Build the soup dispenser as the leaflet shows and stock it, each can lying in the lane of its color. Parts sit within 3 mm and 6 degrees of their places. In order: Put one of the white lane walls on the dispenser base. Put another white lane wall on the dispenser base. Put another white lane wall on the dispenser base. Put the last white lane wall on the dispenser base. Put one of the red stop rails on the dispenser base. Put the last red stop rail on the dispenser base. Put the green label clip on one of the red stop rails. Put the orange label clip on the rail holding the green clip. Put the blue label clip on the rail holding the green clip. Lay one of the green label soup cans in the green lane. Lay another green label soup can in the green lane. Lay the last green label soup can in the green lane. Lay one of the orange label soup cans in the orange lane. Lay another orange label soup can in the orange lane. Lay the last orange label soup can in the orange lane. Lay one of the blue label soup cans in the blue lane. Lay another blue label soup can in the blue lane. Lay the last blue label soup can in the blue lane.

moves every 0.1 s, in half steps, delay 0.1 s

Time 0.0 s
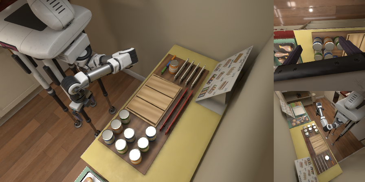C556 R425707362500600500542500591110e482677427

hold
R500494500
R500482500e500482500
R500464500e500464500
R500452500e500452500
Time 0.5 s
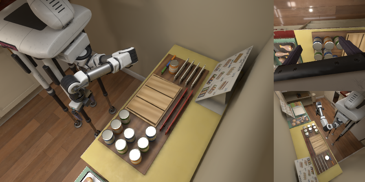C556 R425703362500600500542500591110e482673427

R500446500e497450499
R500450500e497452499
R500456500e500456500
R500460500e500458500
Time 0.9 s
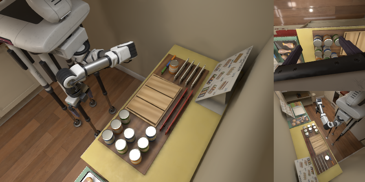C556 R425693362500600500542500591110e482664427

R500466500e502462499
R500482500e503476501
hold
hold
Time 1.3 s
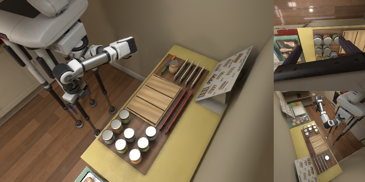C556 R425689362500600500542500591110e482658427

hold
hold
hold
B501504500
B503511500
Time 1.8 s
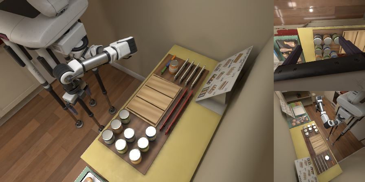C556 R425689362500600500542500591110e483658427

B505520500
B506528500
B508534501
B509537501
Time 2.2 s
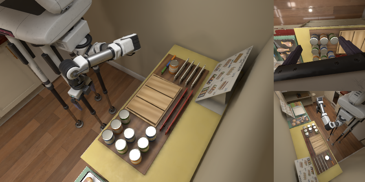C556 R432688371500600500542500591110e489658436

B509537500
B508534500
B507529500
B505522500
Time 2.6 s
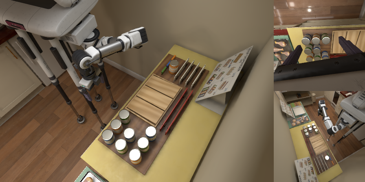C556 R442688383500600500542500591110e499658447

B503513500
hold
hold
hold
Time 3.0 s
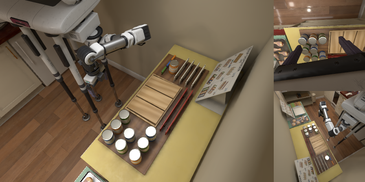C556 R444688385500600500542500591110e501658450

hold
hold
hold
hold
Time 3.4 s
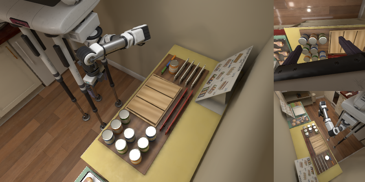C556 R444688385500600500542500591110e501658450

R520506507500496500500
R543510520500490500500
R569518530500482500500
R589522538500478500460
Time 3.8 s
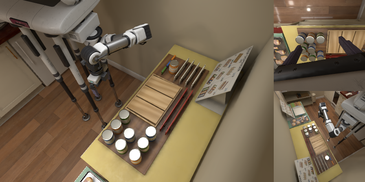C556 R452691389500600500535500594110e504661457

R600526541500474500460
R601526543500474500460
R601526543500474500460e512512592
R601526543502474499460e500496596
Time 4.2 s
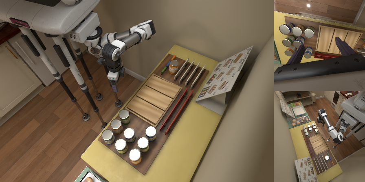C556 R473696397499600500517501598077e509667475

R602528544502474499460e497502586
R601528543500474500460e501522572
R601528543499474498474e499522564
R601530543501476497500e488498569
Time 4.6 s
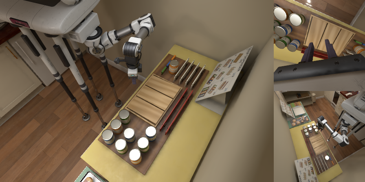C556 R494702406499600500498500600022e509670492

R601530543502474499500e484492562
R601528543500474500500
R600530541499474498500
R603530542499474498500
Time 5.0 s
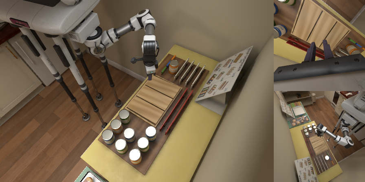C556 R515708415499600500480500598023e507671503

R601532543502474499500
R598532542502474499500
R600534541501476497500
R600534541499476498500
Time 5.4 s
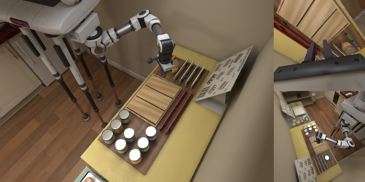C556 R536715423499600500462500592023e507675507

R601534543499474498500
R600534541499474498500
R598536542501474497500
R597538540502474499500
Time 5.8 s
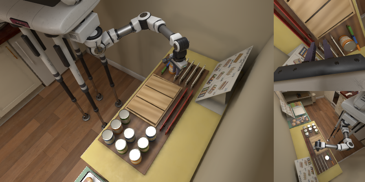C556 R557723432500600500445500584023e508679507

R599540539502474499500
R598542537499474498500
R596546538501474497500
R594550537501476497500
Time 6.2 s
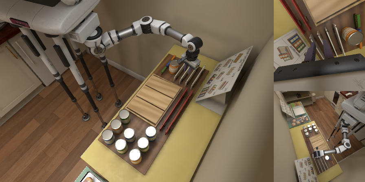C556 R578731441499600500430499572023e511684501

R587558534501476497500
R578562530499476498500
R551560518499482498500
R525552504501490497500
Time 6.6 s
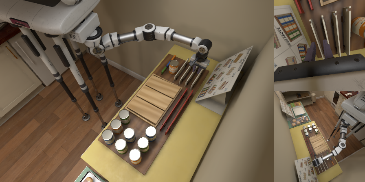C556 R593744447499600500420499559023e514691491

R506532499501496497500
hold
hold
hold
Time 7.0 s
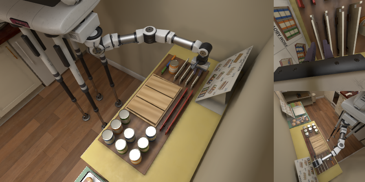C556 R594748447500600500419500558023e514693490

hold
R502500499
R502508495
R504524486
R505538484498498501500
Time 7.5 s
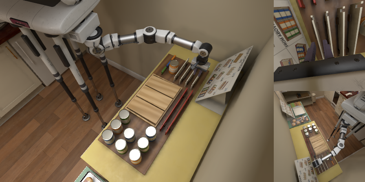C556 R594750446500600500419500558023e514694489

R504542491
R502542499500500500500
R498542501
R500540500
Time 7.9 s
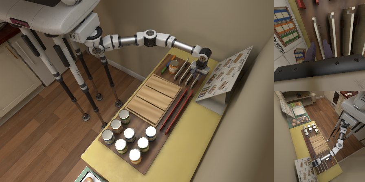C556 R594759445500600500418500558023e514699487

R500532500
R500524500500500500478
R500512500
R500506500
